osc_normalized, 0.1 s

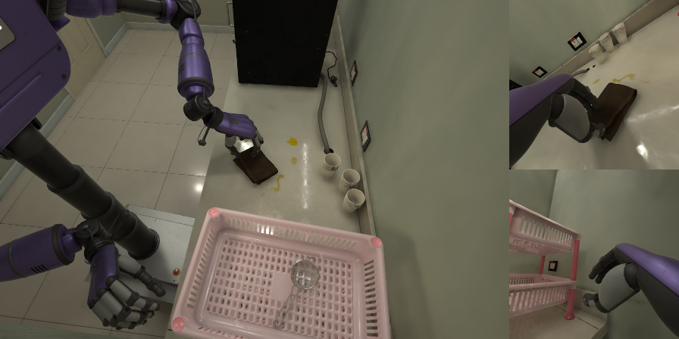R 499 -307 164, 87 -22 -44, 22 -63 74, 50, tips 26 44 218, 37 120 220, 7 120 219, -22 121 213, -48 125 191. L 618 382 68, 6 3 -100, -93 -37 -7, 46, tips 26 -46 218, 41 -118 220, 11 -118 219, -17 -71 116, -37 -69 104. Camera 837 -336 1031, -13 54 -83, 98 21 -1

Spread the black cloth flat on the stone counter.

[0.000, 0.000, 0.000, 0.000, 0.000, 0.000, 0.41, 0.000, 0.000, 0.000, 0.000, 0.000, 0.000, 0.000, 0.000, 0.000, 0.000, 0.000, 0.000, 0.000, 0.000, 0.000, -0.043, 0.010, 0.000, 0.002, -0.011, -0.098, 0.45, 0.000, 0.000, 0.000, 0.000, 0.000, 0.000, 0.000, 0.000, 0.000, 0.000, 0.000, 0.000, 0.000, 0.000, 0.000]
